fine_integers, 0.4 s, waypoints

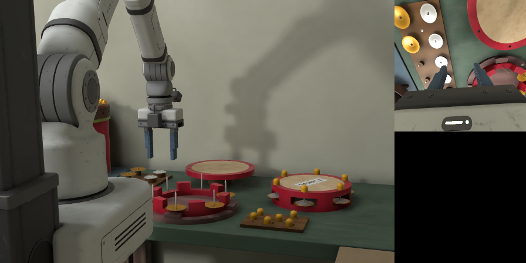R 643 25 100, 0 0 -100, -13 -99 0, 57. Base. Camera -736 -436 397, 95 25 -16, 25 -97 -2
64337,2513,10042,31338,-2048,58,5736,0,0,0

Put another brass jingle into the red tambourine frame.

70160,13133,8336,31296,-3491,80,5736,1,0,0
